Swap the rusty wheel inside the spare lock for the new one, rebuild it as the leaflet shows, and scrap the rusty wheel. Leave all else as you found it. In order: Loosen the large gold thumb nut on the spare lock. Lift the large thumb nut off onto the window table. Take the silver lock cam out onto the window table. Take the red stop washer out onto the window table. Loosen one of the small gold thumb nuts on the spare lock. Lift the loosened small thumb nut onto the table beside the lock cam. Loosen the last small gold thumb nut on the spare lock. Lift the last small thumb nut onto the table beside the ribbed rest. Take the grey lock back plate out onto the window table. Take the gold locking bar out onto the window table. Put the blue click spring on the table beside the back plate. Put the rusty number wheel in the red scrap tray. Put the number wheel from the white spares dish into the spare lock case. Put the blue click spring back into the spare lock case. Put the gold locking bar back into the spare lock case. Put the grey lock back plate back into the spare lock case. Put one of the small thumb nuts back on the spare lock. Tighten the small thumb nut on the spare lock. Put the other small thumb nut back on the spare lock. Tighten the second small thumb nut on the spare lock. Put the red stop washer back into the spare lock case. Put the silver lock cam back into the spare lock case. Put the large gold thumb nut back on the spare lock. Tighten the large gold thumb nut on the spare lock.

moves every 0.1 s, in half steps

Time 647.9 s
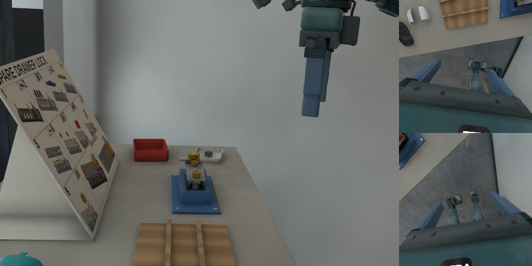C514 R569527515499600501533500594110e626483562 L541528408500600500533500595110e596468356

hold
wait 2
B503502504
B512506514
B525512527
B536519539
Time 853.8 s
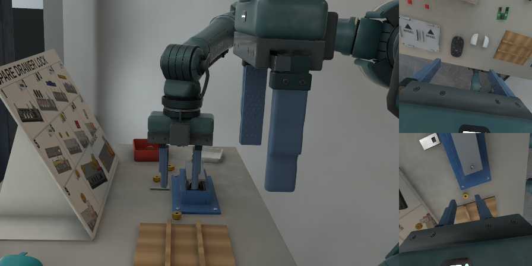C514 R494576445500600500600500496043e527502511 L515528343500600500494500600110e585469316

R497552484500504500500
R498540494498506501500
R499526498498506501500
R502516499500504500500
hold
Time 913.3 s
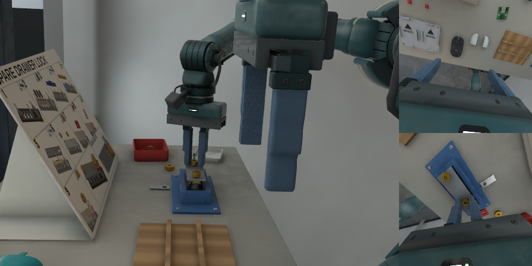C514 R501574478499600500405499531022e541502539 L515528343500600500494500600110e585469316

hold
hold
R500500500500474500500
R500500500500432500500
R500500500500402500500
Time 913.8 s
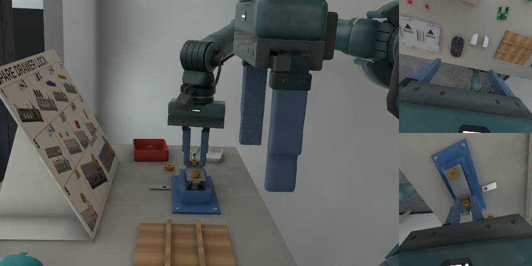C514 R501574478500600500400500497022e541503539 L515528343500600500494500600110e585469316

R500498500500394500500
R500500500500392500500
R500500500500390500500e499498498
R500500500500392500500
R500500500498392501500
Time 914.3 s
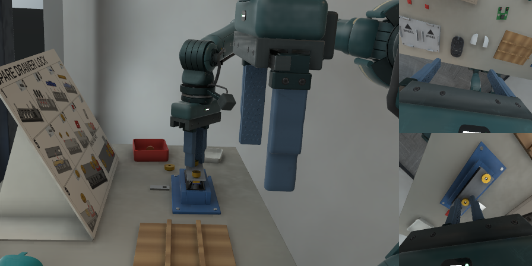C514 R501574478500600500450500413022e541503539 L515528343500600500494500600110e585468316

R500502500498390501500
R500500500500390500500
R500498500500392500500e500496500
R500500500500392500500
R500500500498392501500
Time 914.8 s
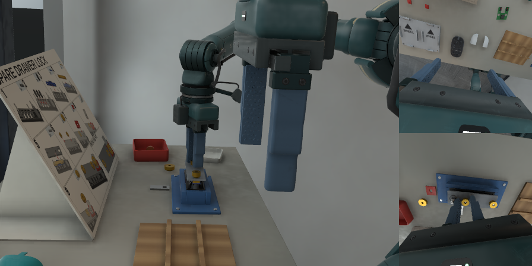C514 R501574478500600500549500413022e541504539 L515528343500600500494500600110e585468316

R500500500498392501500
R500500500500390500500e500498500
R500500500500390500500
R500500500500392500500
R500500500500392500500
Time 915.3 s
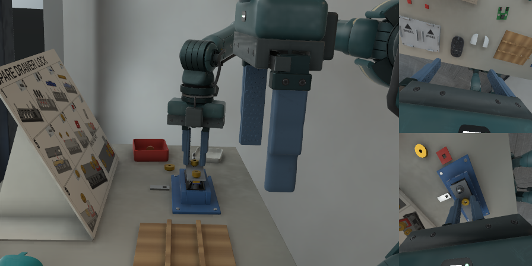C514 R501574478500600500600500497022e541505540 L515528343500600500494500600110e585468316

R500500500500392500500e501496502
R500500500500390500500
R500500500500390500500
R500500500500390500500
R501500502500392500500e501498502
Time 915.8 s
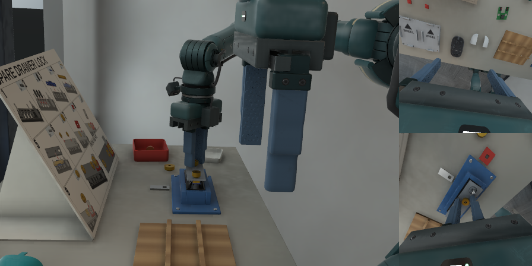C514 R501574478500600501554500584022e541505540 L515528343500600500494500600110e585468316

R500500500500392500500
R500500500500392500500
R500502500500390500500
R498500501500390500500e500498500
R498498501500392500500
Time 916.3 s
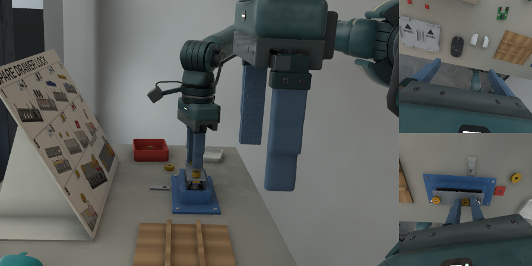C514 R501574478500600501465499594022e541505540 L515528343500600500494500600110e585468316

R500500500500416500500
R500502500500460500500
hold
hold
R500500500500500500500
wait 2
R500500500500500500478
hold
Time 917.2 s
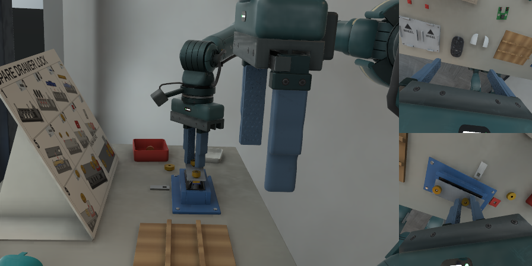C514 R501574478500600500433499574021e541505540 L515528343500600500494500600110e585468316

hold
hold
R500500500500526500500
R500500500500568500500
R500500500500598500500e501496502
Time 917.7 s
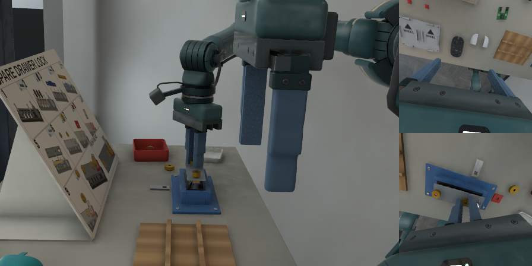C514 R501574478500600500444499583016e541506540 L515528343500600500494500600110e585468316

R500500500500608500500
R500500500500608500500
R500500500500608500500e501496502
R500500500500610500500
R500500500500610500500
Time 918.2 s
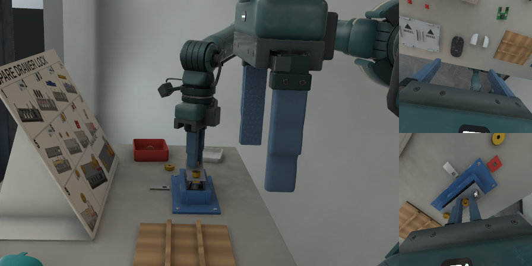C514 R501574478499600500550500586016e541505540 L515528343500600500494500600110e585468316

R500500500500608500500
R500500500500608500500e500496500
R500500500500610500500
R500500500500610500500
R500500500500608500500
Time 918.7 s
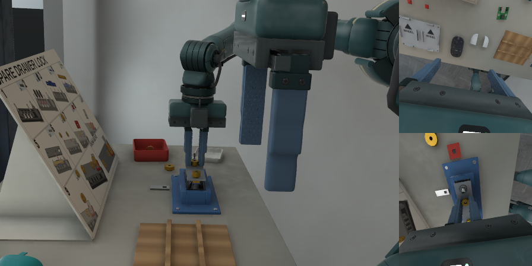C514 R501574478499600500600501501016e541505540 L515528343500600500494500600110e585468316

R500500500500608500500e500496500
R500500500500608500500
R500500500500610500500
R500500500500610500500e500498500
R500500500500608500500
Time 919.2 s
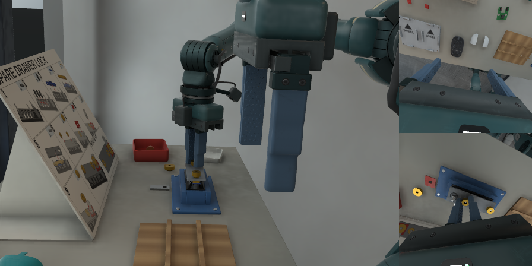C514 R501574478499600501553501415016e541504540 L515528343500600500494500600110e585468316

R500500500500608500500
R500500500499610498500e499494496
R500500500500610500500
R500500500500608500500
R500500500500608500500
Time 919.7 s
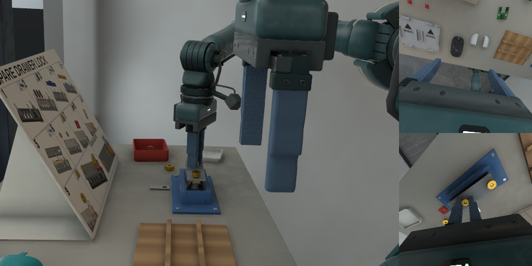C514 R501574478500600500455500411016e541504539 L515528343500600500494500600110e585469316

R500500500500610500500
R500500500500610500500
R500500500500608500500e497494497
R500500500500608500500
R500500500500608500500
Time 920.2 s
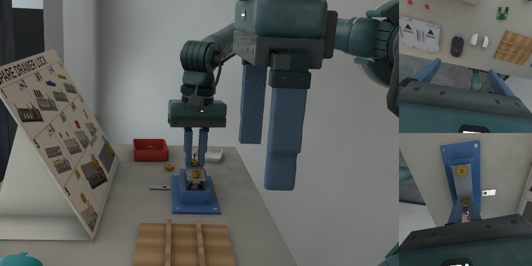C514 R501574478499600500400499492016e541503539 L515528343500600500494500600110e585468316

R500500500500586500500
R500500500500540500500
R500498500500510500500
hold
hold
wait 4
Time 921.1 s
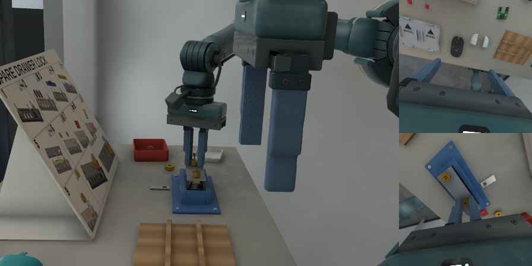C514 R501574478499600500405499531016e541503539 L515528343500600500494500600110e585468316

R500498500500500500510
R500498500500500500506
R500498500
hold
R500500500500476500500
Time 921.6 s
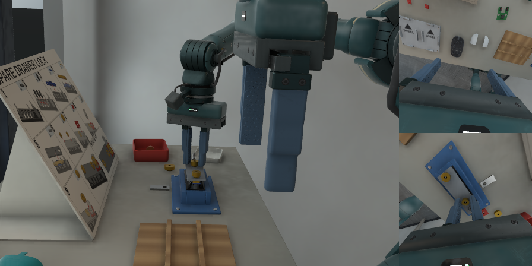C514 R501574478499600500404499528022e541503539 L515528343500600500494500600110e585468316

R500500500500432500500
R500500500500402500500e500498500
R500500500500392500500
R500500500500390500500
R500502500500392500500
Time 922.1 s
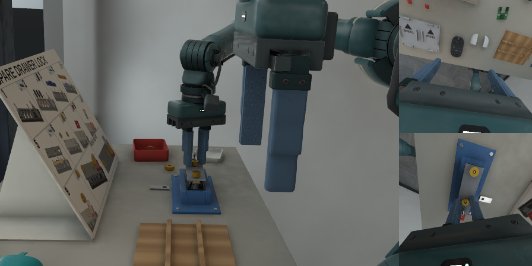C514 R501574478500600500420500440022e541504539 L515528343500600500494500600110e585468316

R500500500500392500500e501498502
R500500500500392500500
R500498500500390500500
R500500500500390500500
R500500500500392500500e500498500
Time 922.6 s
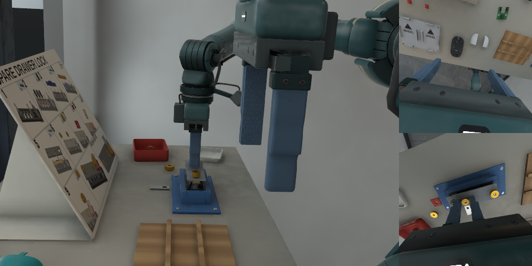C514 R501574478500600500510501400022e541504539 L515528343500600500494500600110e585468316

R500500500500392500500
R500500500500390500500
R500500500500390500500
R500500500500392500500e501498502
R500500500499392498500
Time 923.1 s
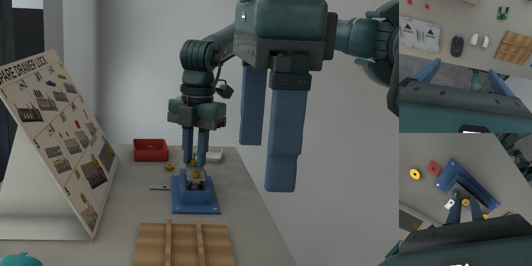C514 R501574478500600501590501457022e541504539 L515528343500600500494500600110e585468316

R500500500499390498500
R500500500500392500500
R501500502500392500500e501496502
R500500500498392501500
R500500500498390501500
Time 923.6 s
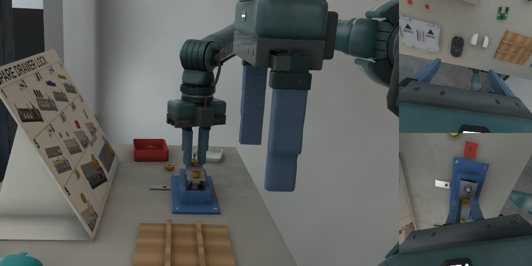C514 R501574478499600500583501555022e541504540 L515528343500600500494500600110e585468316

R500502500500390500500
R500500500500392500500
R500500500500392500500e500498500
R500500500500392500500
R499500498500392500500
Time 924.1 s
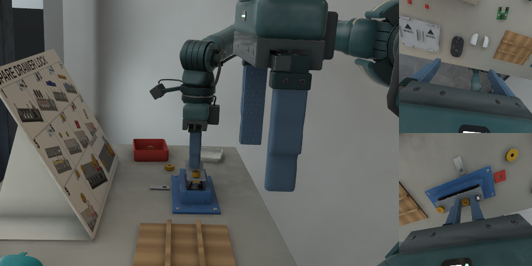C514 R501574478500600500506500600022e541505540 L515528343500600500494500600110e585468316

R500500500500390500500e500500500
R500500500500390500500
R500498500500416500500
R500500500500460500500
hold
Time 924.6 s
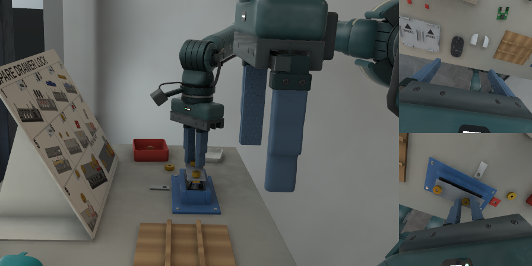C514 R501574478500600500433500574022e541506540 L515528343500600500494500600110e585468316

R500500500
hold
R500500500500500500478
hold
hold
hold
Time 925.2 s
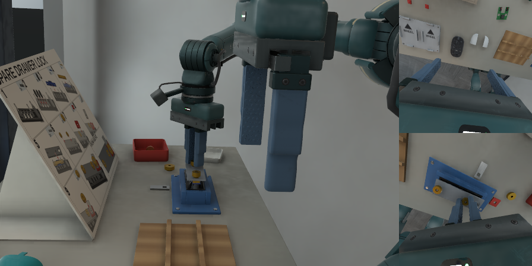C514 R501574478500600500433500574015e541506540 L515528343500600500494500600110e585468316

R500500500500526500500
R500500500500568500500e501496502
R500500500500598500500
R500500500500608500500
R500500500500610500500e501498502
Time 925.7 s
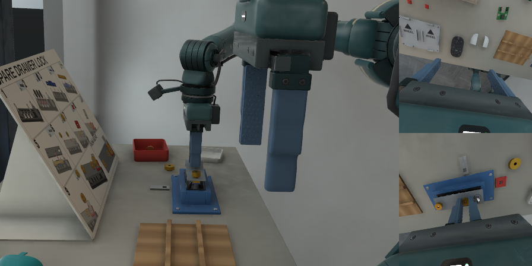C514 R501574478500600500501500600015e541505540 L515528343500600500494500600110e585468316

R500500500500608500500
R500500500500608500500
R500500500502608499500e500494500
R500500500502608499500
R500500500500610500500
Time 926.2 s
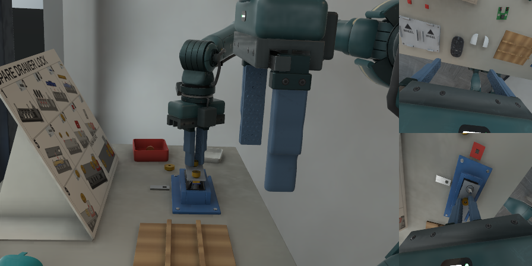C514 R501574478500600500580500560015e541504540 L515528343500600500494500600110e585468316

R500500500500610500500
R500500500500608500500
R500500500500608500500e500496500
R500500500500608500500
R500500500500610500500
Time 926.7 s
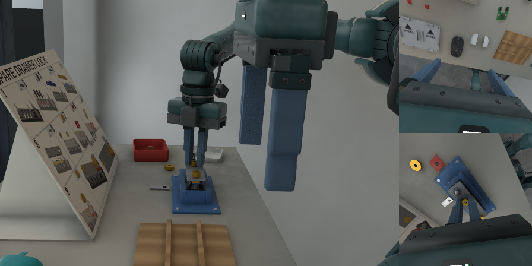C514 R501574478499600500588501452015e541504540 L515528343500600500494500600110e585468316

R500500500500610500500e500498500
R500500500500608500500
R500500500499608498500
R500500500499608498500e500498500
R500500500500610500500
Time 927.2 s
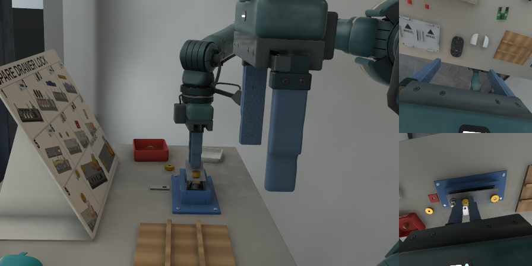C514 R501574478500600500515500401015e541504540 L515528343500600500494500600110e585468316

R500500500500610500500
R500500500500610500500e499496496
R500500500500608500500
R500500500500608500500
R500500500500610500500
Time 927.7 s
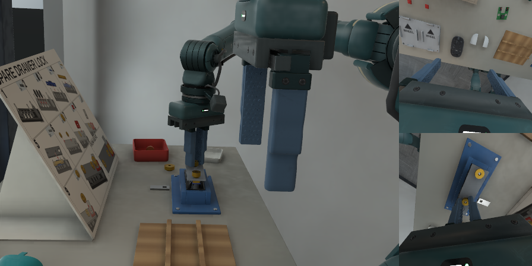C514 R501574478499600500423500436015e541504539 L515528343500600500494500600110e585469316

R500500500500610500500
R500500500499608498500e497494497
R500500500499608498500
R500500500500586500500
R500500500500540500500
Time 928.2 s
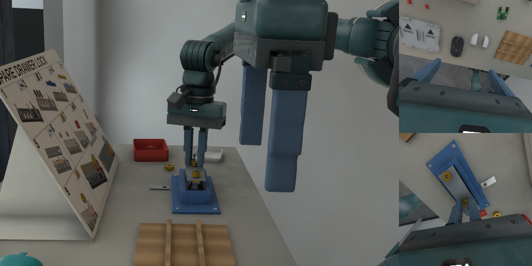C514 R501574478499600500404499529015e541503539 L515528343500600500494500600110e585468316

R500500500500510500500
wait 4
R500502500
hold
hold
R500502500500500500510
R500502500500500500507
